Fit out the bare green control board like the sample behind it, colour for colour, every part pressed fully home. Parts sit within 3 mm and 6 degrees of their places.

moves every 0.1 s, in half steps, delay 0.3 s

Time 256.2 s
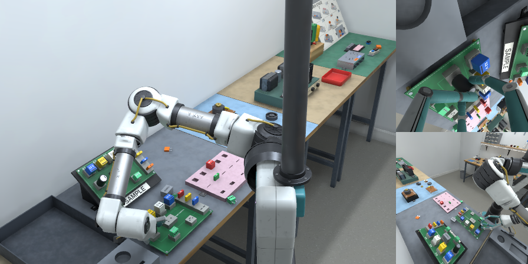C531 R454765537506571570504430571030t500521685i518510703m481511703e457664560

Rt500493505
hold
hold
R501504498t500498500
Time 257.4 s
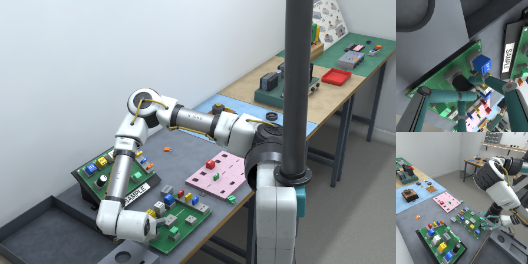C531 R454766537506571571504429571031t500523683i518510703m481511703e456665559

R503530504t500486509
R503524504t500482511
R503518504t500482511
R503506504t500482511
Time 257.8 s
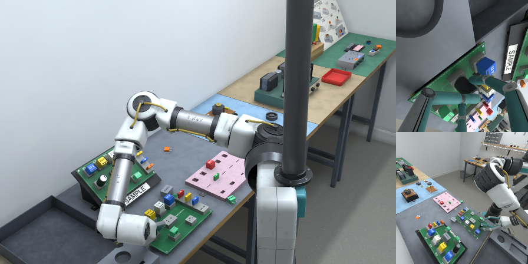C531 R454769536506570571504429570036t500530681i518511703m481511703e456667558

R503494504
R503482504
R502476501
R503480499t500490507
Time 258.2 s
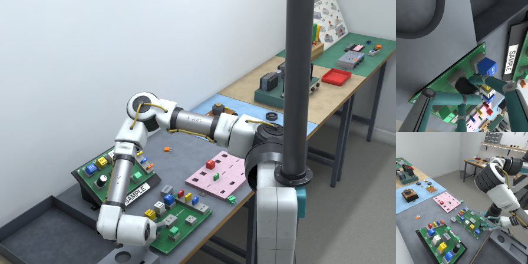C531 R454769537506570571504429570034t500529681i518509703m480510703e456667558

Rt500489507i486501497m514501497
Rt500489506i486502497
hold
Rt500489504
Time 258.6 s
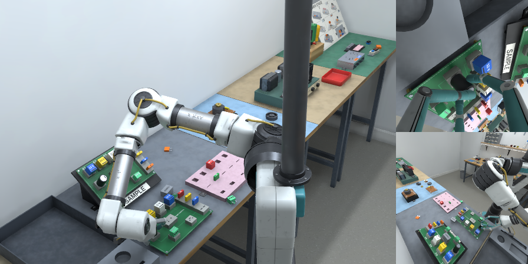C531 R454766537506571570504430571027t500520687i518505703m480506703e457665560

Rt500505495i509505500m492504500
Rt500517488i511506500m488507500
Ri511506500m488506500
Ri505505499m496504499
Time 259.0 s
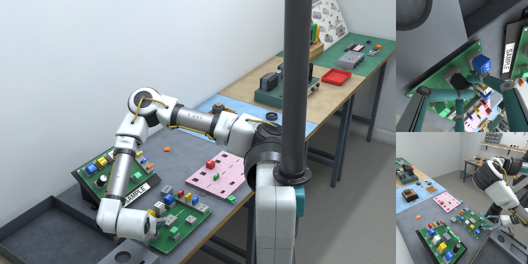C531 R454766537506571570504430571027t500518687i519506703m480507703e457665560

Ri499503498m503502498
Ri496502498m505501498
Ri497501498m504501498
hold
